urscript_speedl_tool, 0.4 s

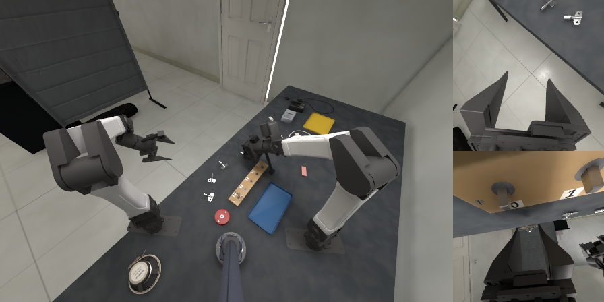R 104 603 479, -60 65 47, -61 0 -79, 37. L -251 529 448, 53 79 30, -6 39 -92, 75. Camera 641, 0 76 65, 100 0 0

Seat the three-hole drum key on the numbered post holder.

speedl(in_tool([-0.005, 0.011, -0.015, -0.01, 0.11, 0.16]), a=5) # right
rq_move(164) # right
speedl(in_tool([0.000, 0.000, 0.000, 0.00, 0.00, 0.00]), a=5) # left
rq_move(0) # left
